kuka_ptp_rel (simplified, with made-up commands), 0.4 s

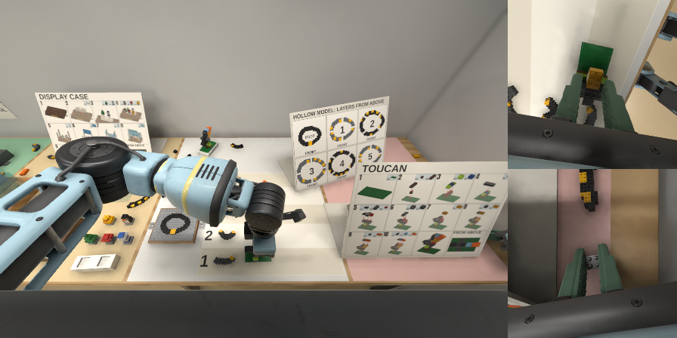R joints 93 83 -123 56 -19 37 -80, 383 -729 17, 51 11 -86, 21 -98 0, 15. L joints 98 9 -103 110 76 -80 14, 327 -22 77, 0 1 -100, -100 -1 0, 25. Torso joints 470. Base. Head 0 48. Camera 150 0 588, 67 0 -74, 0 -100 0

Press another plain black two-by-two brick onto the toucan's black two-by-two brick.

R: PTP_REL {A1 7.41, A2 10.06, A3 3.91, A4 8.92, A5 -18.23, A6 3.36, A7 10.63}
R: GRIP(0.1)
